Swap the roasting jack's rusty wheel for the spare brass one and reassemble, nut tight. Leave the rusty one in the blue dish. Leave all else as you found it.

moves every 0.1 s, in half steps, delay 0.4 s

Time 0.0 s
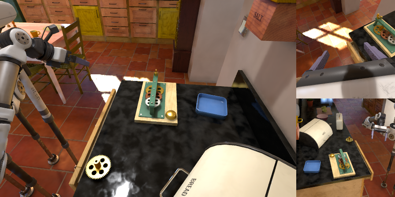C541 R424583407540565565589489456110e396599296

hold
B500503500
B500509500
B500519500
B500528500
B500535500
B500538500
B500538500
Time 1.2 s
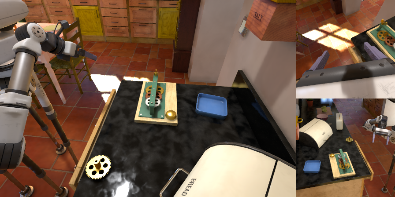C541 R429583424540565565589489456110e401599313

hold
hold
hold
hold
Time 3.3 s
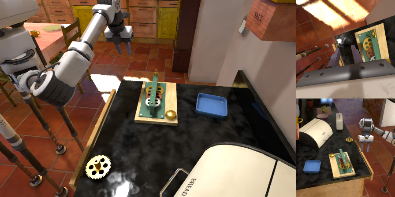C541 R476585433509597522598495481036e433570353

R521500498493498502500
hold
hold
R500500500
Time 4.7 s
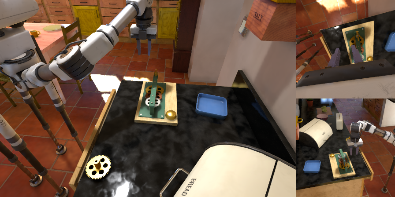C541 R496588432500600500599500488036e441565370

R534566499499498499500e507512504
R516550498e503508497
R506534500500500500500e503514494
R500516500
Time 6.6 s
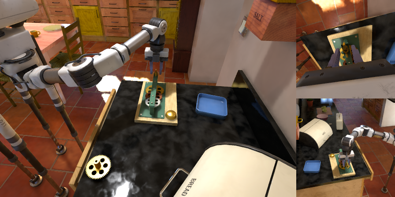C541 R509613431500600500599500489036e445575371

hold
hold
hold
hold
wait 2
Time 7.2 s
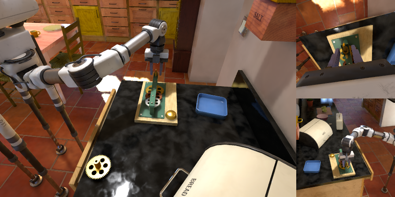C541 R510613431500600500599500489027e445575371

R500500500500454500500
R500500500500408500500
R500500500500382500500
R500500500500380500500
R500500500500380500500e499490501
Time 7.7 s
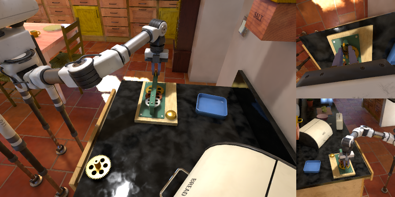C541 R509613431500600500600500490018e445575371

R500500500500388500500
R500500500500428500500
R500500500500470500500
hold
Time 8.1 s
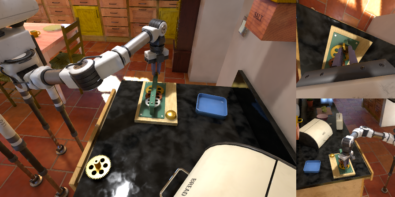C541 R509613431500600500576500564018e445576371

hold
hold
hold
hold
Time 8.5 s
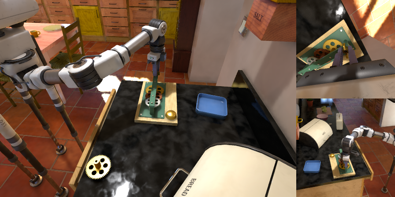C541 R510613431500600500543500590018e445576371

R500500500500500500529
R500498500
hold
hold
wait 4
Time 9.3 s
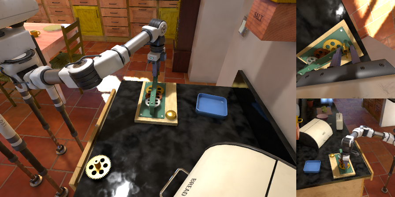C541 R510613431500600500543500590035e445576371

R494500497
R483498495
R469498492
R460498489
R463500484
R473500474
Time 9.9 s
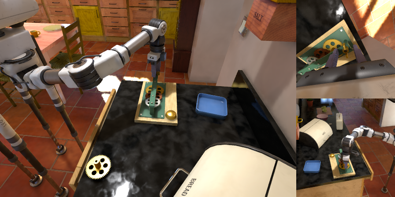C541 R509613431500600500543500590047e445576370

R487500465
R502500460
R521500461
R535500470
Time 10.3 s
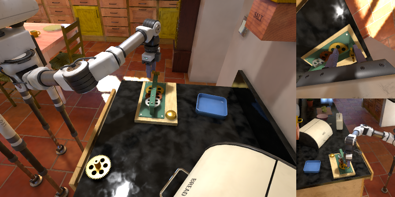C541 R502613429501600500543500590047e442575365

R542500482
R545500496
R540500514
R529500528
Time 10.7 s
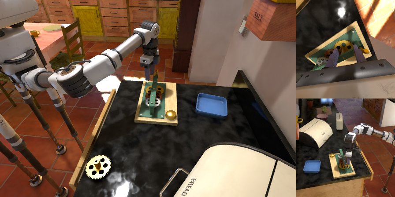C541 R502613422500600500543500590047e440576360

R515498537
R498498540500500500500
R479500539
R464500532
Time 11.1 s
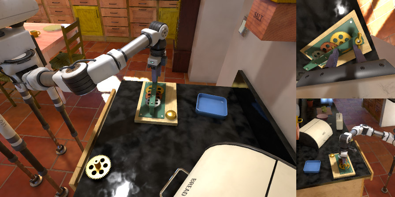C541 R511613421500600500543500590046e443576367

R458500518
R455500504
R460500486
R471500472
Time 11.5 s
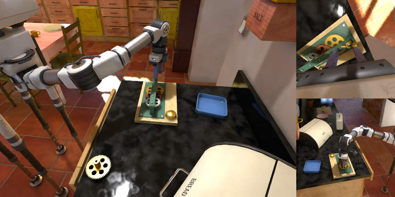C541 R510613429500600500543500590046e445575369

R488500463
R502500460
R521498461
R535500467
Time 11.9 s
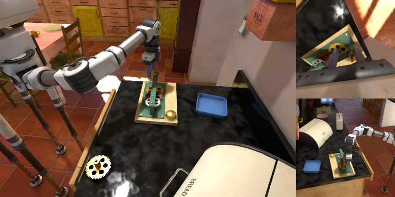C541 R502613429500600500543500590047e441575363

R544500481
R545500496
R538500515
R529500528
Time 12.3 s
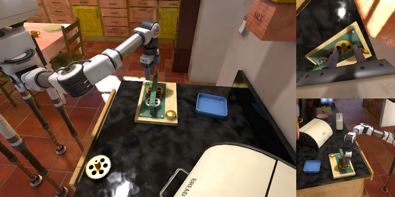C541 R502612422500600500543500590047e440576360

R515500537
R498500540
R479500539
R465498530
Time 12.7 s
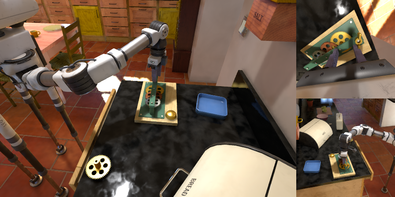C541 R511612421499600500543500590046e444576367

R456498519
R455500504
R460500486
R471500472
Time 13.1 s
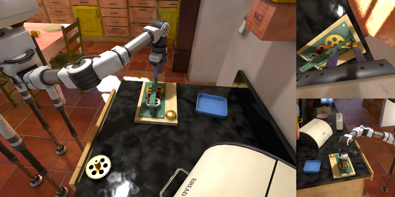C541 R510612429500600500543500590046e445575369

R487500465
R502500460
R521500461
R535500467
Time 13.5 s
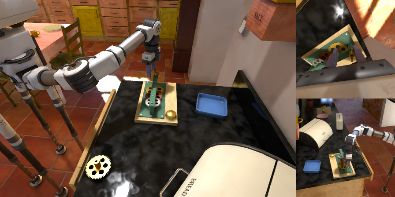C541 R502612429500600500543500590047e441575363

R544500481
R545500496
R538500515
R529500528
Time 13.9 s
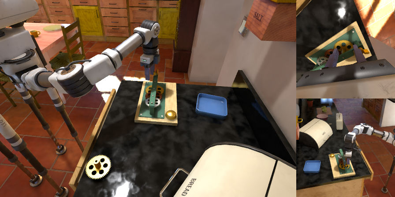C541 R503612422500600500543500590047e440576361

R513498535
R496498538
R479500536
R465500530
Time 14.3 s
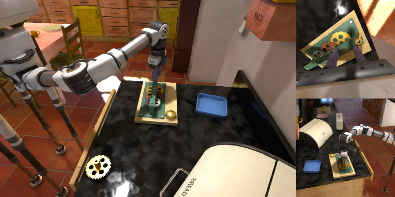C541 R511612421499600500543500590047e444576367

R459500516
R456498502
R462500488
R470500474
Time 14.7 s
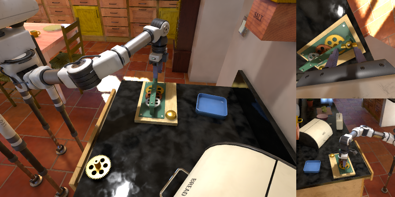C541 R510612429500600500543500590047e444575369

R487500465
R505500460
R521500464
R535500470
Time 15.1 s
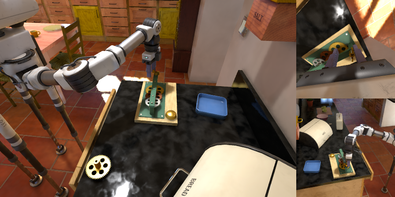C541 R502612429500600500543500590047e441575363

R541500484
R544500498
R538500515
R530500526
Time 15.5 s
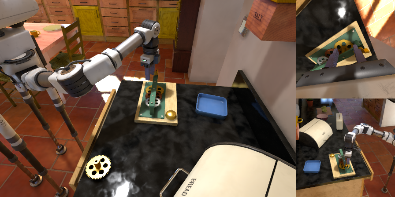C541 R503612421500600500543500590047e440575361

R513500535
R496498538
R479498536
R465500530
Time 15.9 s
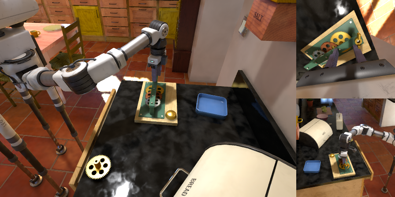C541 R511612421499600500543500590047e443576365

R473502522500500500460
R499502513500500500460
R517502508500500500460
hold
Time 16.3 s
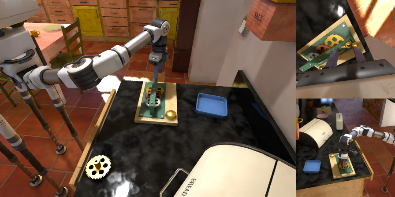C541 R510612429500600500543500590047e444575370

R503502500500500500463
hold
R500500500
hold
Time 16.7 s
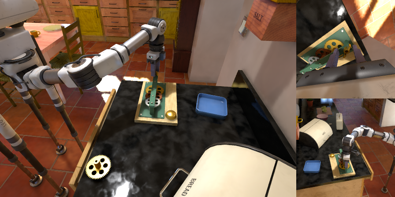C541 R510612431500600500543500590030e445575372

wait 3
R500498500500492500500
R500496500500484500500
R500494500500480500500
R500496500500482500500
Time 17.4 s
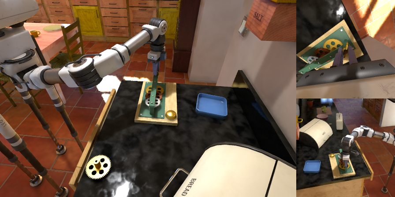C541 R510612431500600500543500590017e445575371

R500496500500488500500
hold
hold
hold
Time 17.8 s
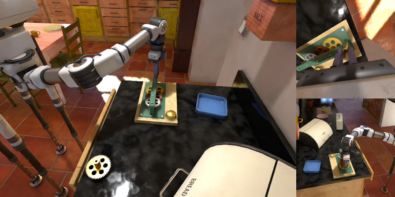C541 R510612431500600500533500594017e445575372

R500490500
R496480501500502500500
R475486506500512500500
R451504511500522500500
R431526514500530500500
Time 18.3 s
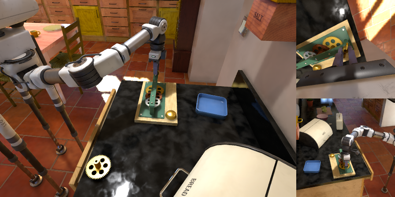C541 R510611431500600500530500595017e445575372

R422540517500534500500
R418546518501536501500
R418548518501536501500
R431556514501530501500
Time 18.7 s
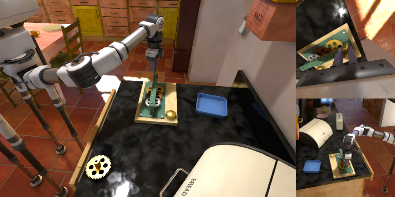C541 R503610433500600500539500592017e443574367

R451564511501520501500
R475556506501510501500
R492538503
R500520500500502500500
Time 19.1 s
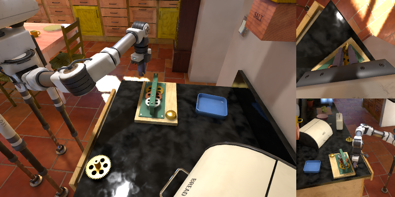C541 R489618436500600500558500581017e441576361

hold
R500500500
hold
hold
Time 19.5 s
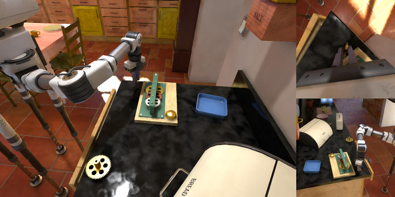C541 R483629438500600500566500575017e440580358

R500506500
R500514500
R500522500
R500524500
R500522500
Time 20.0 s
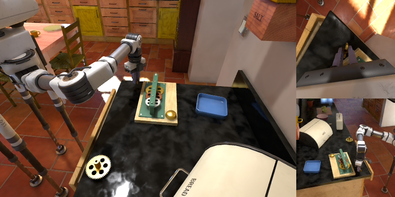C541 R483630438500600500566500575017e440581358

R500516500
hold
hold
hold
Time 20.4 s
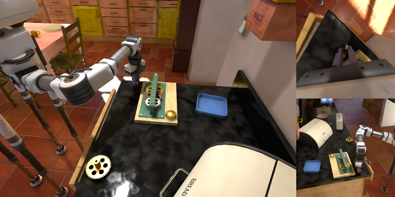C541 R483634438500600500566500575017e440583357

R500504500500500500526
hold
hold
hold
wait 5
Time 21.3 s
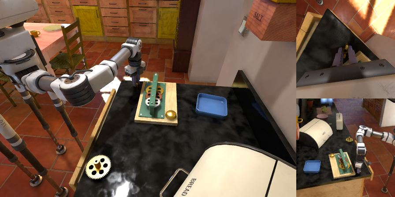C541 R483635438500600500566500575017e440583357

hold
R500490500
R500476500
R503452497500502500500
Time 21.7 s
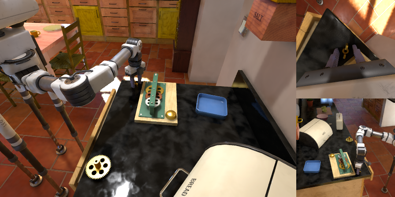C541 R483636438500600500566500575043e440583357

R507428490500506500500
R515422479500516500500
R525434463500530500500
R535454453500538500500
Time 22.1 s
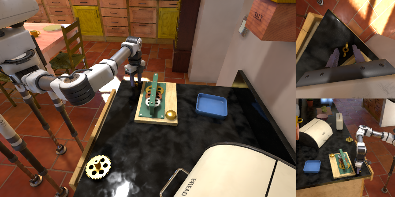C541 R483632438500600500566500575043e440582358

R536470449500542500500
R536476449500542500500
R536478449500542500500
R537478450499542501500
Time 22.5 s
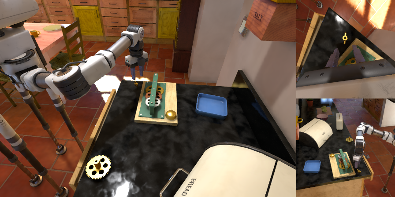C541 R487617431500600500578500562043e437574356

R536480449499542501500
R536478449499542499500
R537478447499540499500
R537478450500540500500
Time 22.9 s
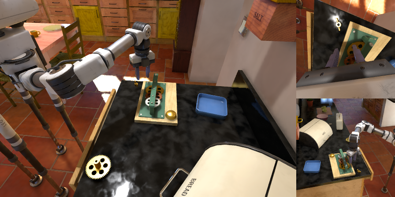C541 R494613421500600500593500536043e435571354

R537480450500542500500
R530488457499536499500
R521504470499524499500
R511514486500512500500
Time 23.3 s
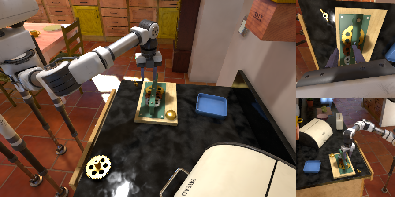C541 R502608410499600500600500508043e433569354

R504512493
hold
hold
hold
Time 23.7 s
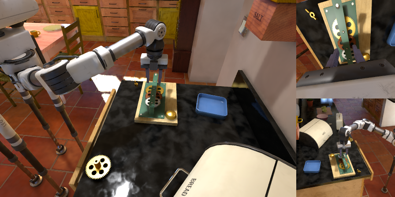C541 R506608404500600500599500490043e433568354

hold
R500514500
R500528500
R501538499
R501534499
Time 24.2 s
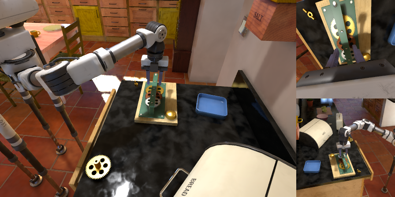C541 R506609403500600500599500489043e433569353

R500522500
hold
hold
R500498500500500500460
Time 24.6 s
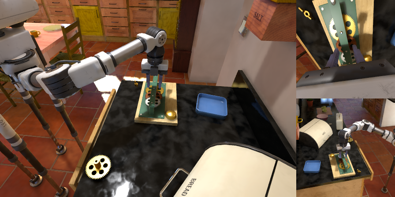C541 R507615403500600500599500489043e433572352

R500498500500500500460
R500500500500500500460
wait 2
R500500500500500500470
hold
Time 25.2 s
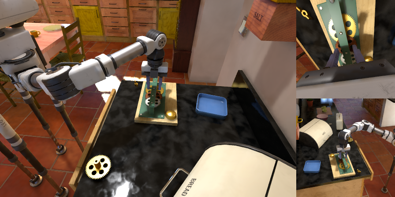C541 R506616403500600500599500489043e433572352

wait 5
R500488500
R500476500
R497460500
R490456496
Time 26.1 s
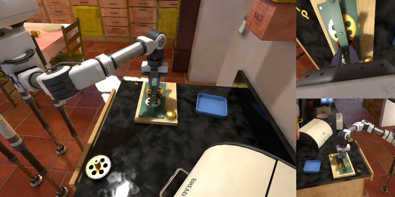C541 R506616403500600500599500489023e433572352

R466476486
R437506476
R417532467
R412542467
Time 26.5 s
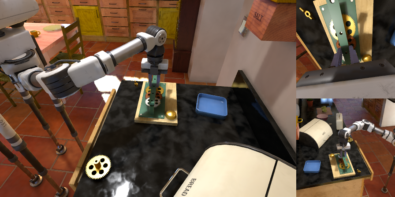C541 R506610403500600500599500489023e433569353

R409546468
R413548469
R426556473
R446562481
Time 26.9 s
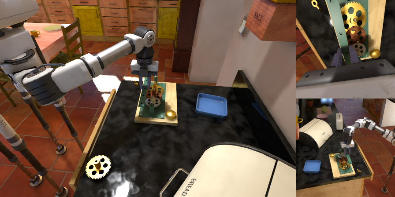C541 R494613398500600500599500489023e426569344

R470554491
R487536496
R497516500
R500504500
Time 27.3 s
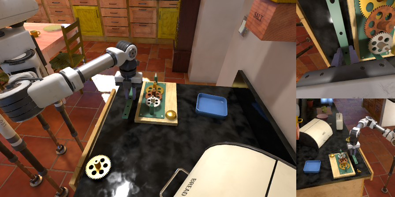C541 R477626392500600500599500489023e411575330

hold
hold
hold
hold
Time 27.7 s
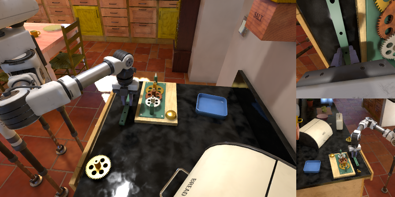C541 R475631392500600500599500489023e410577329

R501496499
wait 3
R499510499
R497520500
R497526500
R500522500
